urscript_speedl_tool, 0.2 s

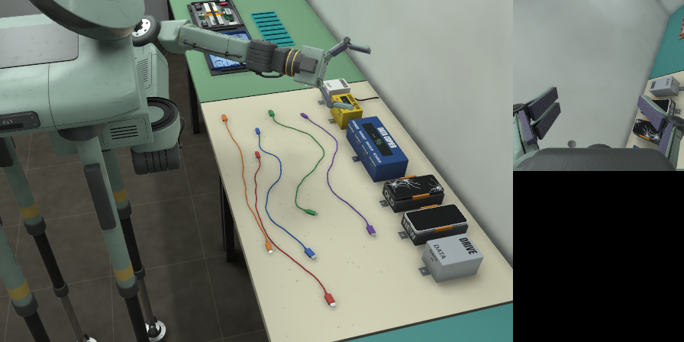R 237 610 1012, 91 0 -42, -26 79 -55, 120. Base. Camera 972, 0 66 75, 100 0 0

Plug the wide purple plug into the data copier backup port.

speedl(in_tool([-0.078, 0.065, 0.133, -0.29, -0.70, -0.78]), a=5)
rq_move(0)
set_base([0.000, 0.000, 0.00])
